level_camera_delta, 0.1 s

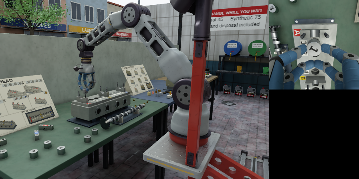R -280 237 1175, 0 100 0, -85 0 53, 26, tips 18 -21 146, 18 21 146, -18 6 142, -18 -6 142. Base. Camera 441, 0 20 98, 100 -2 0

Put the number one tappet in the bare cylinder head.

R503534504500500500485t500516494i500477491m500493496r500507496 B500500500
